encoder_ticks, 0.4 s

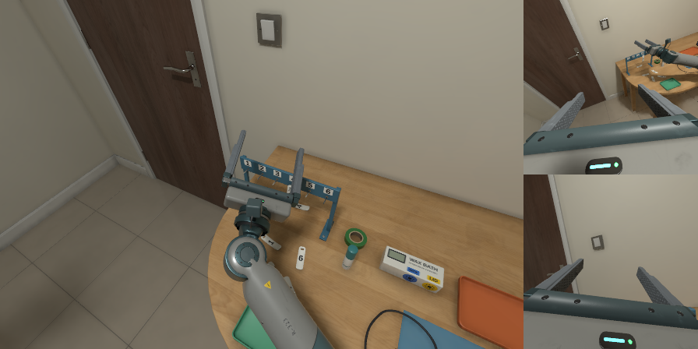R joints -12 39 13 123 -44 -49 -89, 553 -630 327, 76 -61 22, -54 -78 -31, 128. L joints 71 42 -40 126 -95 68 7, 565 51 500, 37 -79 -48, -92 -38 -10, 128. Torso joints 722. Camera 146 -430 692, 65 -27 -71, -44 -90 -5
1915,2496,2199,3446,1546,1487,1036,128,2860,2528,1588,3477,971,2820,2132,128,722

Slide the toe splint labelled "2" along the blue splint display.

1914,2464,2126,3438,1592,1301,888,128,2860,2528,1588,3477,971,2820,2131,128,722
